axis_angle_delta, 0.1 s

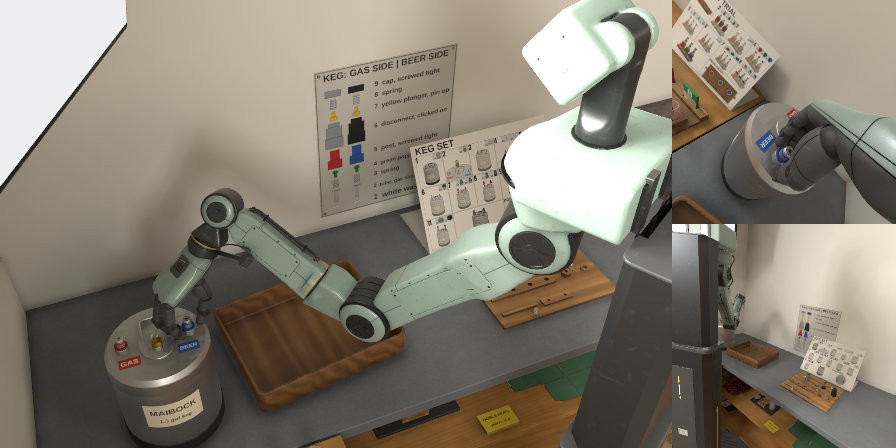R 665 263 1025, 1 -1 -100, 25 97 -1, 30, tips 19 31 148, 31 80 150, 8 81 150, -14 48 80. Base. Camera -234 819 2115, 51 -58 -64, -76 -64 -3

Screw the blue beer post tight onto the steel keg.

position: 0.1 0.2 0.1; rotation: 0.03 0.02 1.00 20.1; gripper: 3.0; thumb: 0.0 0.0 0.0; middle: 0.0 0.0 0.0; ring: 0.0 0.0 0.0
base: 0.0 0.0 0.0
